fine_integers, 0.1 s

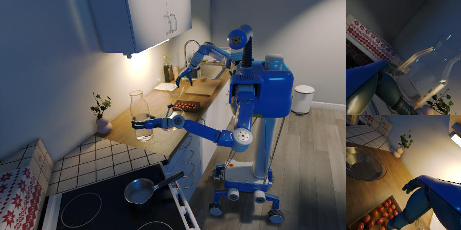R 484 -63 213, 0 0 -100, 99 17 0, 86, tips 15 -3 125, 21 97 126, 4 97 125. L 642 479 243, 85 -53 -7, -53 -85 -2, 96, tips 8 13 122, 20 -98 125, 2 -98 125. Base. Camera 195 1391 825, 24 -83 -50, -97 -21 -11
48390,-6305,21296,-20251,-24013,7,8551,1522,-344,12457,2121,9665,12570,362,9749,12532,64161,47909,24286,19797,-5854,18538,9585,826,1250,12179,1957,-9834,12457,231,-9836,12530,0,0,0

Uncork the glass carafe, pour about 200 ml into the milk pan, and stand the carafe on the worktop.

48184,-6428,21362,-20243,-24006,-48,8540,1503,-343,12454,2123,9647,12573,372,9802,12515,66919,43505,24727,18716,-6634,17920,8085,1677,-2908,12656,1993,-7340,12597,376,-7795,12346,1,0,0
